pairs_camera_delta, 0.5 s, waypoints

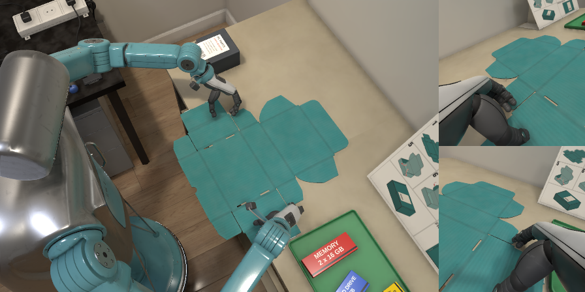R 158 195 1222, -27 14 95, 89 -34 30, 96, tips 15 -12 123, 21 106 124, 5 102 125. L 15 -109 1395, -1 81 59, -97 12 -18, 46, tips 15 -15 124, 21 -78 126, 5 -74 124. Base. Camera 1209, -6 -46 -89

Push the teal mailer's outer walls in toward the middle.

R: position x=+22 y=-15 z=-20 rotation rx=+4.7 ry=-7.6 rz=+8.4 thumb thumb_x=+0 thumb_y=+0 thumb_z=+0 index index_x=+0 index_y=+0 index_z=+0 middle middle_x=-3 middle_y=+6 middle_z=+0 | L: position x=+0 y=-15 z=-24 rotation rx=+0.0 ry=-0.4 rz=+0.1 grip=-10 thumb thumb_x=+0 thumb_y=-6 thumb_z=+0 index index_x=+0 index_y=+8 index_z=+0 middle middle_x=+0 middle_y=+4 middle_z=+1 | base forward=+0 left=+0 turn_left=+0.0
